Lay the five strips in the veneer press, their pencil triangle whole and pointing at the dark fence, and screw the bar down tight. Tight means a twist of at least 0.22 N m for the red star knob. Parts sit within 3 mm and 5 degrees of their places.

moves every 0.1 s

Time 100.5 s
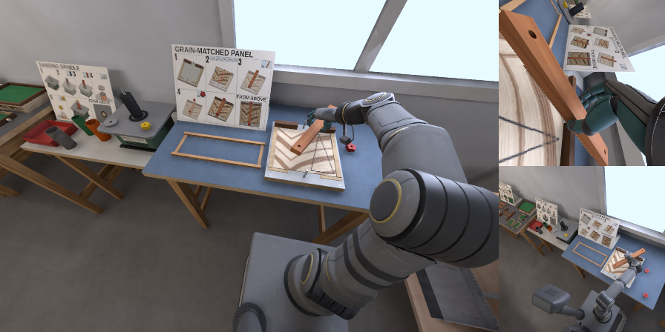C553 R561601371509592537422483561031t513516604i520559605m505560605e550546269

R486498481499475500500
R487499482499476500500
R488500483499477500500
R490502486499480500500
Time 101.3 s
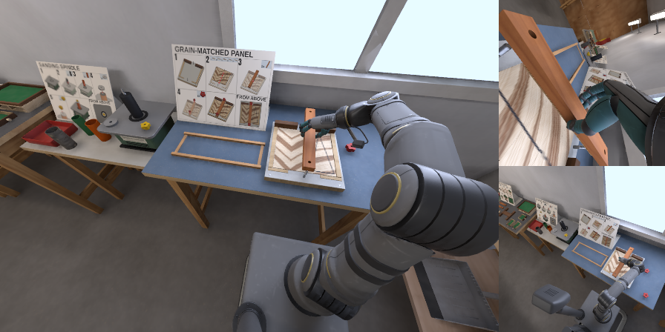C553 R554602362492593536403484521031t513516604i520559605m505560605e553547272

R499510498
hold
hold
R501501500
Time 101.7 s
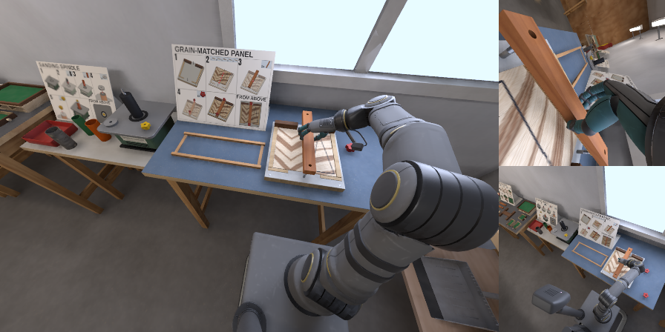C553 R553605361491593536403484517031t513516604i520559605m505560605e553547273

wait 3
Rt503528491m500488496
hold
hold
R500501500499500500500
R500503500498501500500
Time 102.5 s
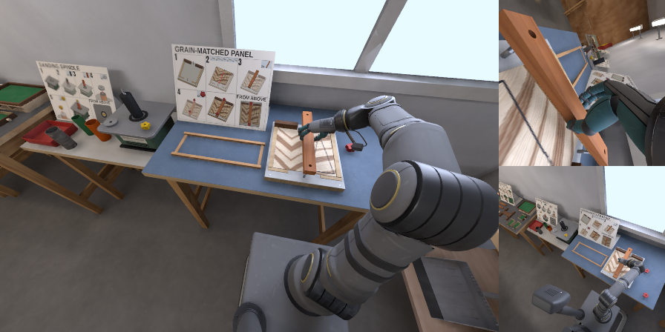C553 R553605361491593536403484517031t513516604i520559605m506560605e553547273

R500505500
R500507500
R500509500
R500509500
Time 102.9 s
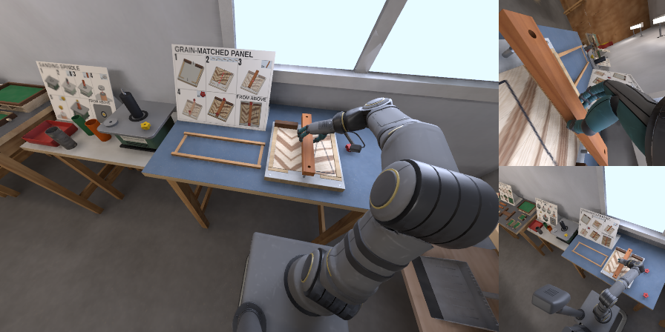C553 R553607361492593535403485518031t513516604i520559605m506560605e553548274

R500507500
hold
hold
hold
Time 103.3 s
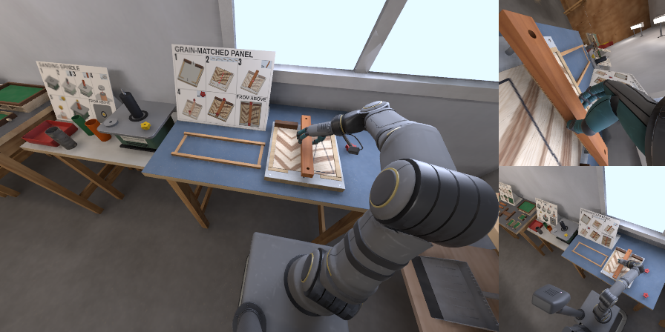C553 R553609361492593535403485518031t513516604i520559605m506560605e553548274

hold
R501510500
R501519500
R501521500
R500516500t502521494i499489497m500491497
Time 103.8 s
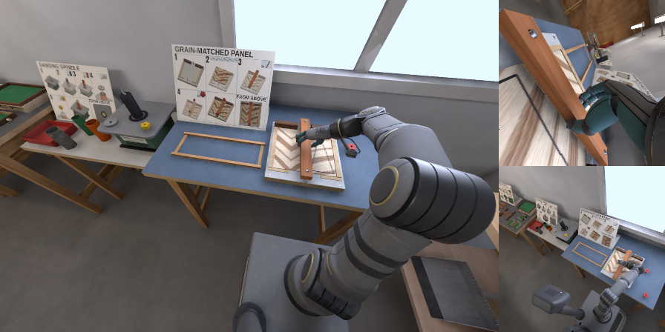C553 R553614361492593535403484518031t513516604i520559605m506560605e554548275

R500509500t501507499i499496499m500497499
Rt500499500i500501500m500501500
Rt500499500i500502500
Rt500499500i500502500m500502500
Rt500498500i500502500m500502500
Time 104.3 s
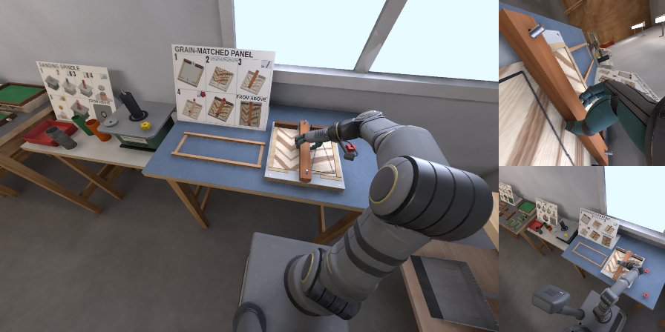C553 R553616361492593535403485518035t513514605i520561605m506562605e554548276

Rt500495500i500505500m500506500
Rt500494500i500507500m500507500
Ri500506500
hold
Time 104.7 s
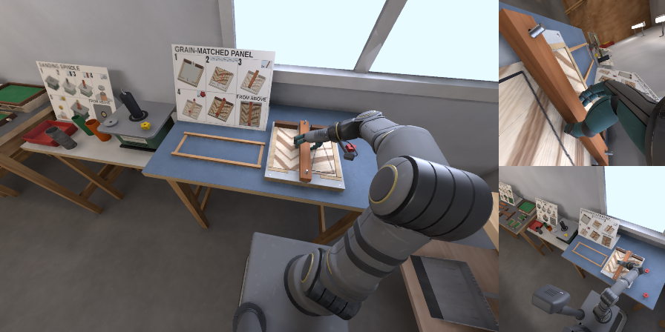C553 R553616361492593535403485518045t513510605i520566605m506568605e554548276

hold
hold
Rm499500500
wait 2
R502484499500503499500t501500500
R505469497500506498500t501499500i500501500
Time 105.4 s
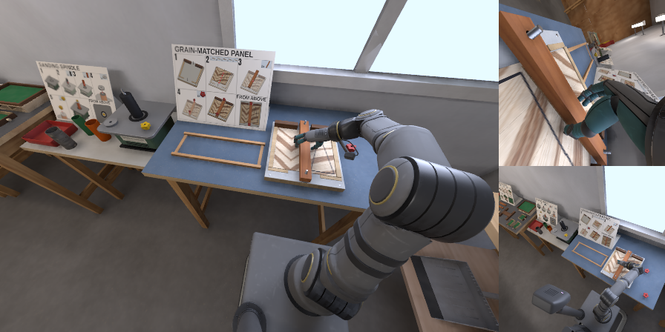C553 R553614361493594535403485520048t513508605i520569605m505569605e554548275

R512463490500508498500t500501500
R521469483500509498500
R533481474500510497500
R542490468500511496500
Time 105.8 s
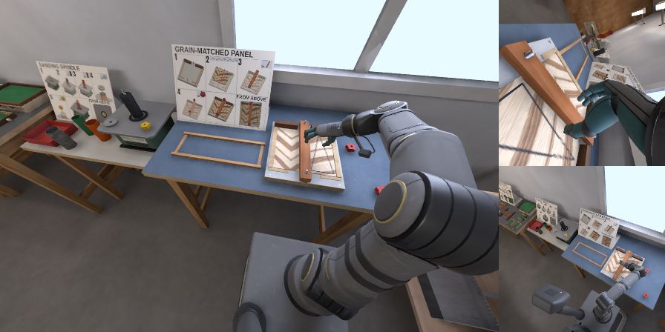C553 R561605355500594535405488530048t513509605i520569605m505569605e551546268

R548496463499511496500
R551498461499512496500
R552499460499512496500
R551499460500512496500
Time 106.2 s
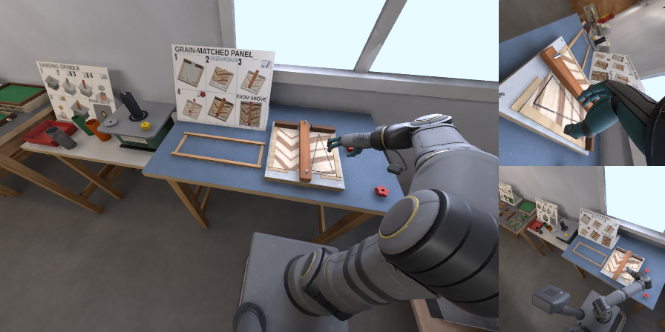C553 R576604344507594535409492541048t513509605i520569605m505569605e549545261

R551500460500511496500
R551500460499511496500
R551501461499511496500
R549502462499511496500
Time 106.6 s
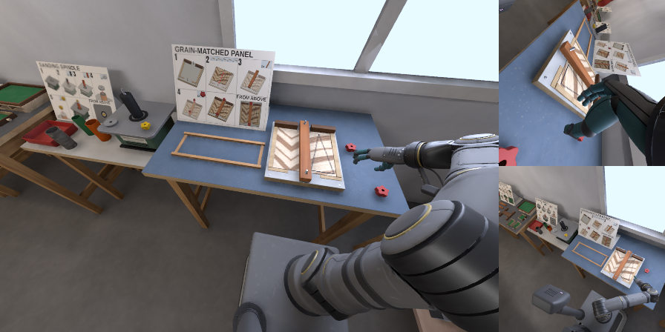C553 R595604329517593533416496554048t513509605i520569605m505569605e548544258

R545506465500510496500
R539512470500509497500
R531520476499508497500
R524526482499506498500
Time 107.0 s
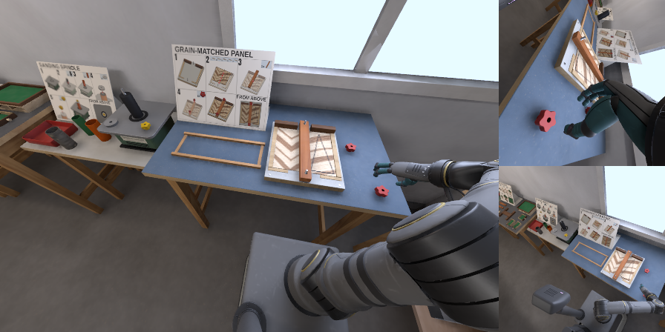C553 R607608319523592531422499562048t513509605i520569605m505569605e550545258

R514525489
R507521495500502499500
hold
R501506500
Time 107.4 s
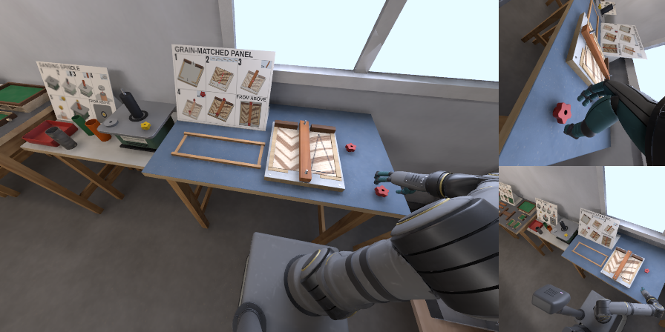C553 R610615317525592530423500564048t513509605i520569605m505569605e552545259

hold
hold
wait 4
R500507500
R499514500
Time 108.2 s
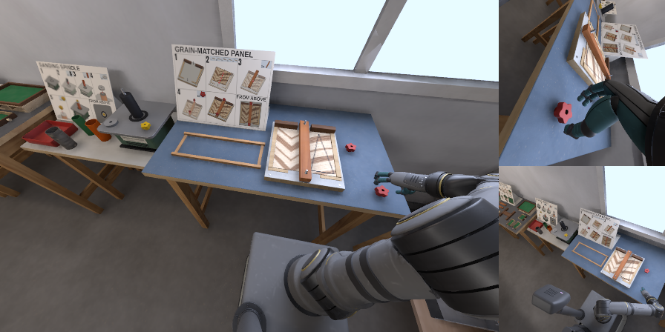C553 R610615317525592530423500564048t513509605i520569605m505569605e553545259

R499518500
R499517500500501500500t500503500i500497500m500497500
R500512500t500505500i500495500m500495500
R500508500t500505500i500495500
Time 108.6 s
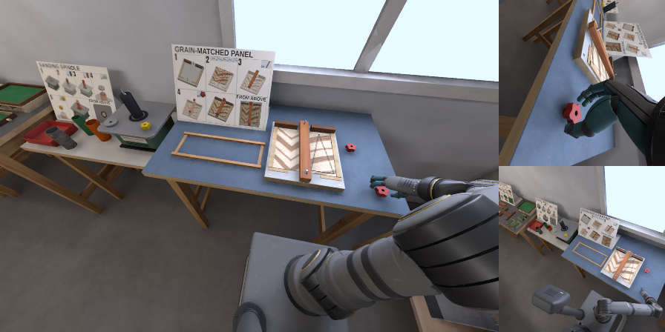C553 R610621316525592530424500564044t513511605i520567605m505567605e554545260

R500505501t500505500i500495500m500495500
Rt500504500i500495500m500495500
R500501501t500504500i500495500m500495500
Rt500504500i500495500m500495500
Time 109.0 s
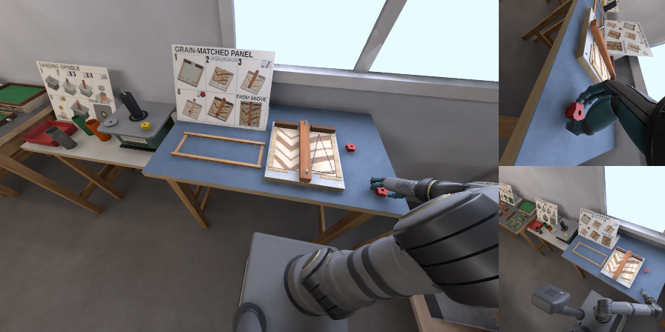C553 R610622317525592530424500565034t513515605i520561605m505562605e554545261

Rt500503500i500499500m500499500
Rt501511498i499496499m500496499
Rt501519495i499493498m500493497
R500499500t502521495i499491498m500491497
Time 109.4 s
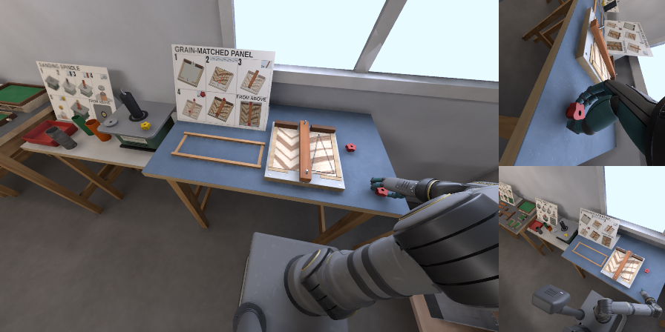C553 R610622316525592530424500565031t513517604i520560605m505561605e554545261

R499493501t501521495i499489498m500489497
R498485501
R494474502
R489466503
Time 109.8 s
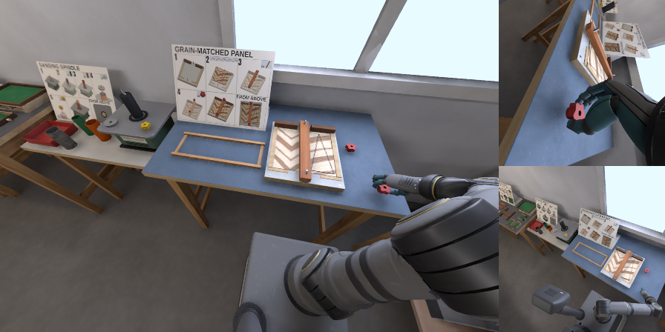C553 R608617317525592530424500565030t513517604i520560605m505560605e552545259

R485461504
R484461504
R489471503
R494484502
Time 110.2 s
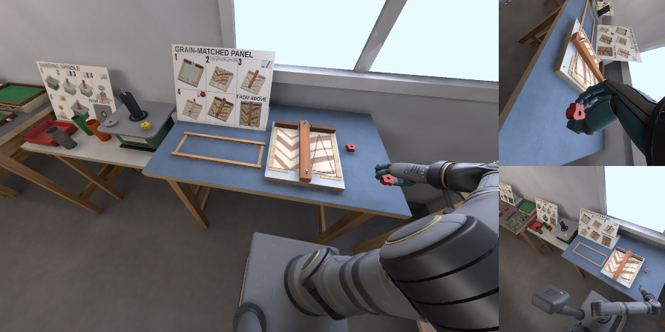C553 R604605318526592530424500565030t513517605i520560605m505560605e547544254

hold
hold
hold
hold
R482497504500496500500
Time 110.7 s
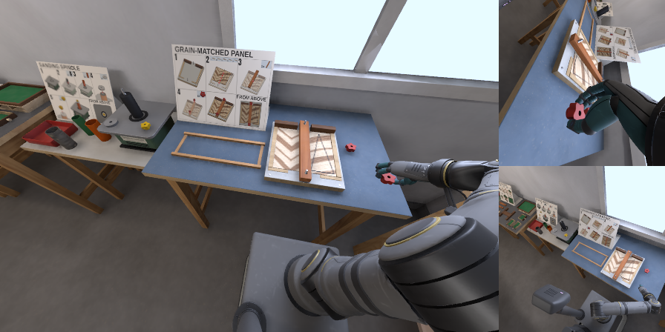C553 R604604318525592530424500565030t513517605i520560605m505560605e546544254

R463494508500492500500
R446492511500489500500
R439492512500489500500
R437493512499489501500
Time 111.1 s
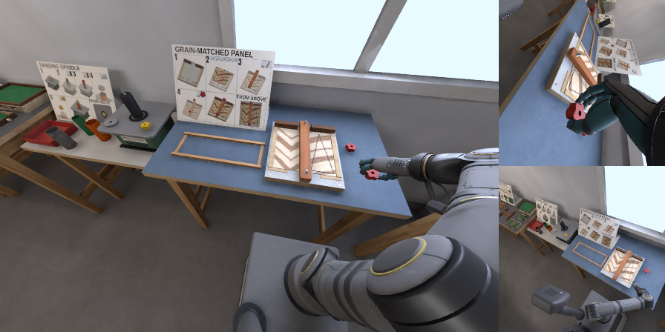C553 R592603320523592532419500558030t513517605i520560605m505560605e540545248

R437494512500489501500t503521494
R437494513500489501500
R437494513500489501500
R438495512500489500500
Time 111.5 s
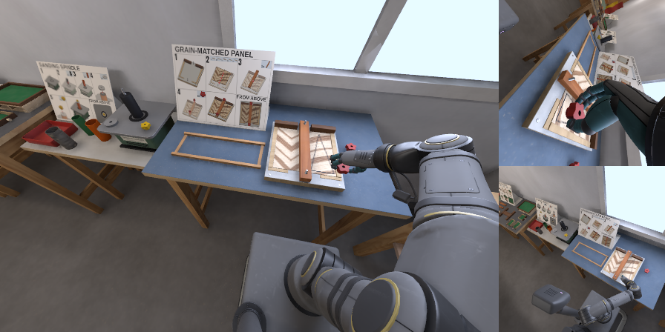C553 R568600325518592535411500546030t514518604i520560606m505560605e534547241

R441498512500490500500
R450503510500491501500
R461510508500493501500
R476513505
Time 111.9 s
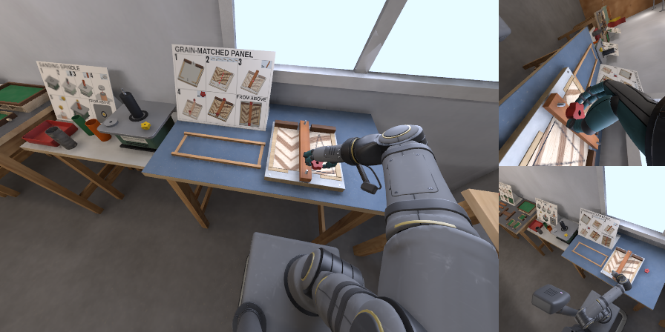C553 R550601329515592536407500537030t514518604i520560606m505560605e532548237

R488512503
R496508501t501520495m500489496
hold
hold
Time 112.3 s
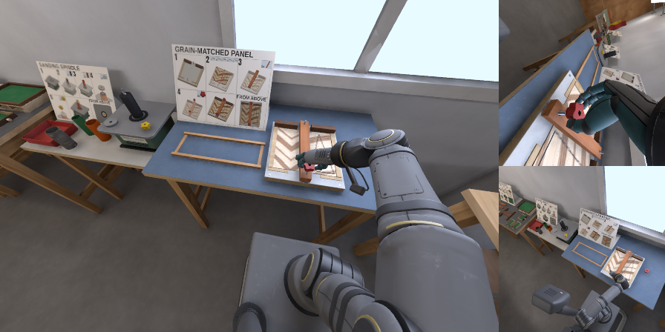C553 R547604329514592537406500535030t514517604i520560606m505560605e532548236

hold
R501500501
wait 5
R501502500
R501503500
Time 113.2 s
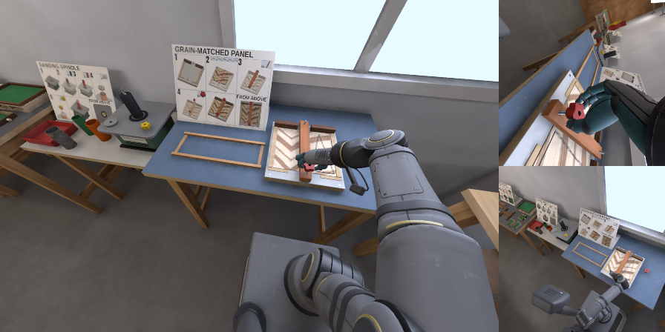C553 R547604329514592537406500535030t514517605i520560606m505560605e533548236

R501506501
R501507501
hold
hold
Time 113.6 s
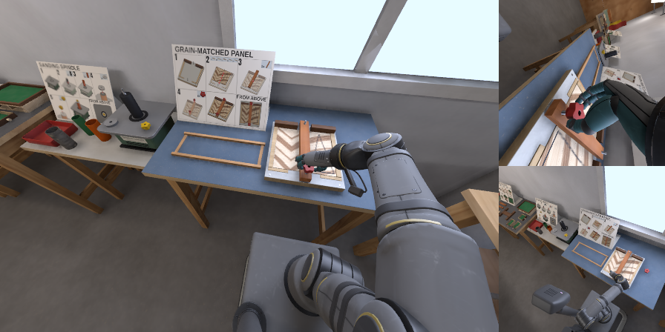C553 R547606329514592536406500535030t514517605i520560606m505560605e533548237

hold
hold
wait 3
R501505501
R501509500
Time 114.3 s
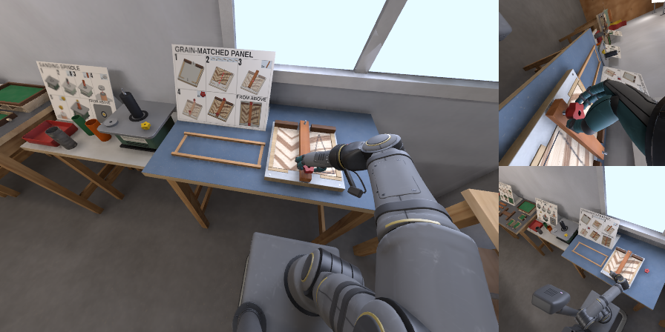C553 R547607329514592537406500535030t514517605i520560606m505560605e533548237

hold
hold
hold
R501501501
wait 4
Rt500520494
hold
hold
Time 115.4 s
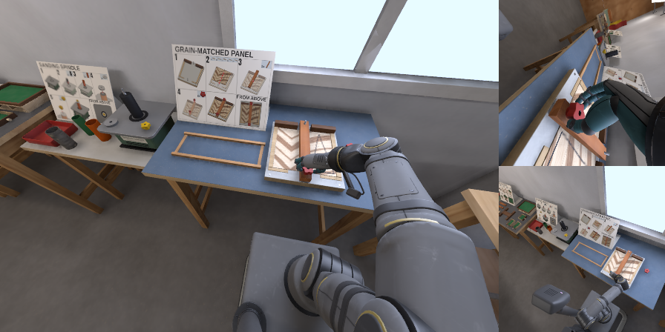C553 R547609329514592537406500535030t513517604i520560606m505560605e533548237

R500501501500508500500
R500501501500516500500
R500501501500523500500e480510485
R500501502500524500500t501516497i499492498m500492497
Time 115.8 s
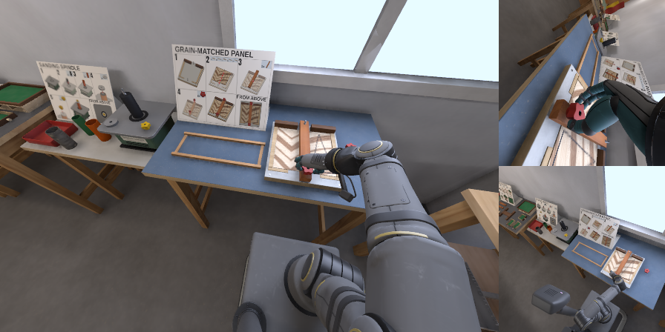C553 R547609329519592534414500551030t512517604i520559605m505560605e530550234

R500501502500517500500t501505499i500497499m500497499
R501501501500510500500t501500500i500501500m500501500
Rt501499500i500502500m500501500
Rt501499500i500502500m500502500
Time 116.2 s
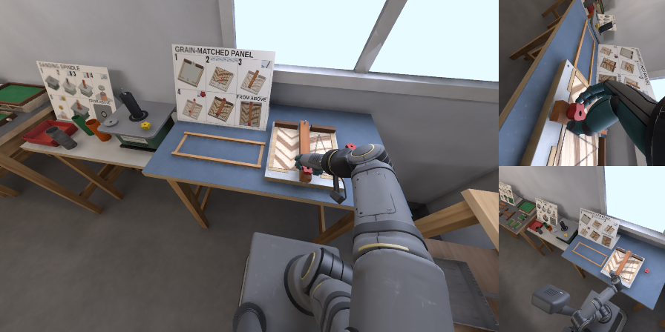C553 R547609329523592531421500561034t512515604i521561605m506562605e526552231

R501500501t501498500i500502500m500502500
Rt500495500i500507500m500505500
Rt500494500i499509500m500507500
Ri499506500m500505500
Rt500498500
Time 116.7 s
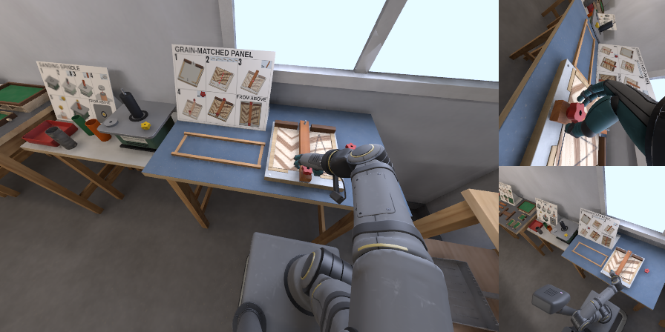C553 R547609329524592531421500561046t513510604i520569605m506569605e526552231

R501500501499500501500
R502499502494500504500
R502499502488500509500
R503499503484500512500
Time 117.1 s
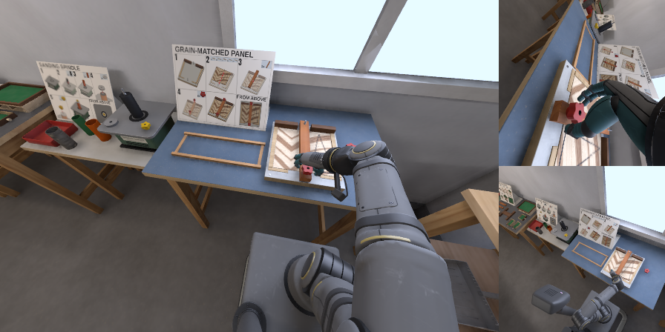C553 R547609329520594526421500561047t513509604i520569605m506569605e528550234

R503499504482500514500
R503500504481500514500
R501500504482500513500
R492500503487500510500
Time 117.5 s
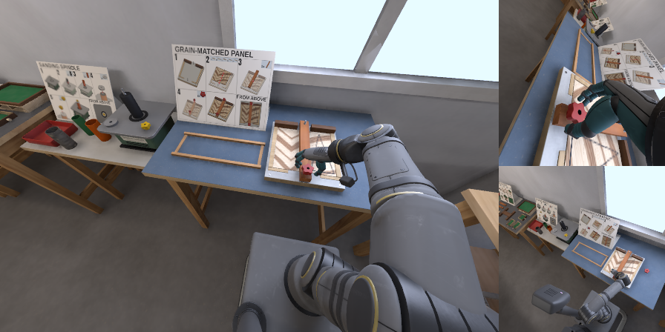C553 R547609330505600506421500561047t513509604i520569605m506569605e534546245

R481500502
R475500503
R476500506
R481501513t501506500
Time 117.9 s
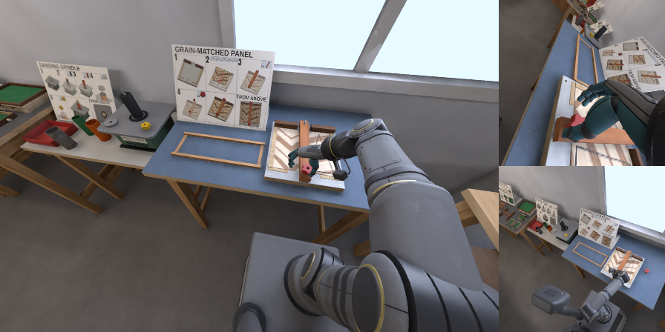C553 R541609330500600500421500561055t514502604i520569605m506569605e535546246

R487501519t499509500
R497501523t496511500
R506500523t493512500
R516501519t488510500
